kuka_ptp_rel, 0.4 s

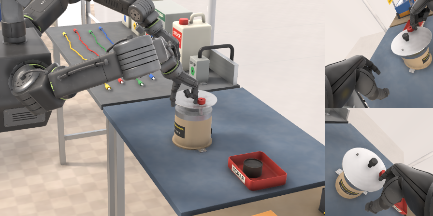R joints 126 41 -123 116 73 -60 80, 528 -145 167, 0 0 -100, 100 -1 0, 42, tips 13 0 104, 10 73 106, 5 36 62, -8 34 55, -18 32 50. L joints 126 34 -120 99 98 -46 35, 564 79 215, 0 0 -100, -87 50 0, 25, tips 13 -13 104, 13 -65 105, 6 -36 62, -9 -34 55, -18 -33 50. Torso joints 679. Base. Camera -124 -1529 836, 35 84 -41, 93 -37 2

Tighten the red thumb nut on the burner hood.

R: PTP_REL {A1 -1.26, A2 -0.20, A3 -0.25, A4 -4.55, A5 1.15, A6 1.80, A7 -4.10}
R: GRIP(44.2)
R: SET_index({index_x 2.5, index_y 3.0, index_z -0.1})
L: PTP_REL {A1 -0.17, A2 -0.28, A3 0.03, A4 -0.34, A5 0.09, A6 -0.02, A7 -0.09}
L: GRIP(24.7)
SET_base({forward -0.1, left 0.1, turn_left 0.04})
